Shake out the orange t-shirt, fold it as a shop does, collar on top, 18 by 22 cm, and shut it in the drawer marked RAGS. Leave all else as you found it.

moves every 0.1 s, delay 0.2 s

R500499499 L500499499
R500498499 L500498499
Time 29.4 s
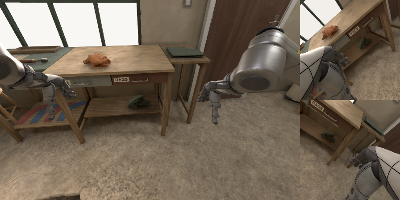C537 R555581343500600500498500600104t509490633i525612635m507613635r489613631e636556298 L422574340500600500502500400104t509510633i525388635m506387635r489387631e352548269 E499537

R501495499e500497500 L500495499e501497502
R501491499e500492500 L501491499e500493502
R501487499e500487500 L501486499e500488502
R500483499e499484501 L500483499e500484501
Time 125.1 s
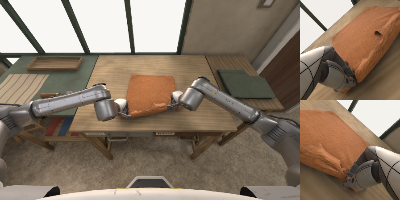C553 R535657356500600500486500599000t517542636i520558636m508556637r489551632e618608291 L466657344500600500486500401000t517457635i526445636m506446636r489449631e378594295 E500553

Rt505536483 Lt504468485
Rt505536483 Lt504468485
R501500499t505536483 L500500499t504468485
Rt505536483 Lt504468485
Rt505536483 Lt504468485
Rt505536483 Lt504468485
Rt505536483 Lt504468485
Rt505535484m497488494r500501500 Lt504468485
Rt503526489i502485494m498493496r499505500 Lt503477489i496513494m500505496r500496501
R500498498t500507496i504498498m499506500r499515502 L500499498t500495496i499496500m501492499r500489501
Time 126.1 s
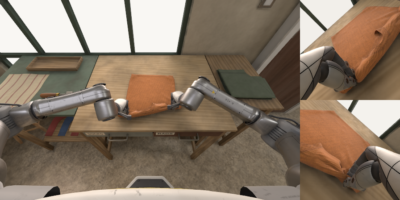C553 R535657356500600500486500599000t517542636i520558636m508556637r489551632e618608291 L466657344500600500486500401000t517457635i526445636m506446636r489449631e378594295 E500553

R500497497t498490499i504512501m500510500r500516500 L500498497t498511499i499488500m501485499r500486500
R500497496t498487499i503514500m500514498r500510499 L500498496t498515500i500485500m500485500r500485500
R500498496t498486499i502512499r500507499 L500497496t497515501i499487499m500489500
R500497496t499494500i501503499m500505499 L500497496t499506500i500495499m500496500r500495500
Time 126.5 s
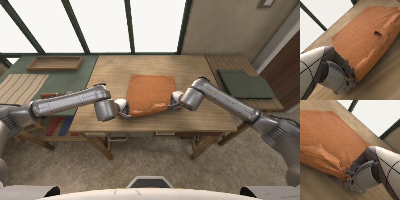C553 R535657356500600500486500599003t517542634i524561636m506561637r488564632e618608291 L466657343500600500486500401002t517457633i525440636m507438635r488439632e378594295 E500553

R500497496t500499500 L500497496t500501500
R500497496 L500498496i500501500m500501500
R500498497 L500498497
R500498498 L501498498t500499500
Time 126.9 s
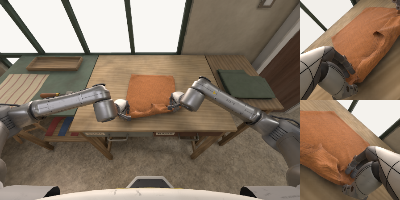C553 R535656355500600500486500599025t515530634i525571635m506571635r488571631e618607291 L466656342500600500486500401026t515470634i525429635m507429635r488429632e378594295 E500553

hold
R500498499
L500499499
hold
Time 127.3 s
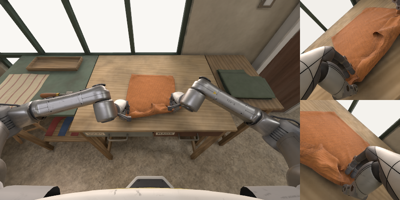C553 R535656354500600500486500599024t515530634i525571635m506571635r488571631e619607290 L466656341500600500486500401024t515470634i525429635m506429635r488429632e378594295 E500553

L500498498
R501493497 L499492497
R502485495 L497484496
R505475492 L494475494
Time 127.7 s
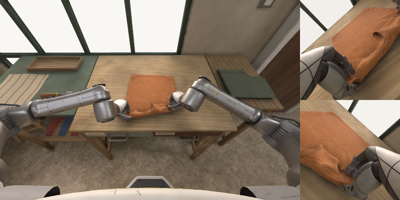C553 R535655354500600500486500599024t515530634i525571635m506571635r488571631e619607290 L466655341500600500486500401024t515469634i525429635m506429635r488429632e378594295 E500553

R508469490e509488502 L492469493
R513467489500499499500e513485500 L488467494
R517468489e516482498 L484468496
R521470489e520479494 L481469498500501500500
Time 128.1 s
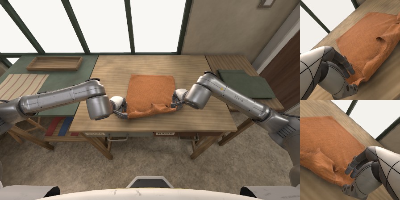C553 R539643350500600500486500599024t515530634i525571635m506571635r488571631e623602291 L463643339500600500486500401024t515469634i525429635m506429635r488429632e373586295 E500553

R524471489500499500500e523477490 L479471499
R526472488e524476488 L477472499500501501500
R526472488500499500500e523475487 L477472499
R526473489e522474486 L477472499500501500500
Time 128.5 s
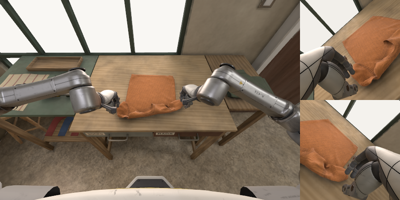C553 R547633347500600501485499599024t515530634i525571635m506571635r488571631e630595288 L455633338500600500485500401024t515469634i525429635m506429635r488429632e367577293 E500553

R525473489499498500500e520473485 L477473499500501500500
R521477491 L481478499500501500500
R515483493 L486483499
R509491496 L492490500
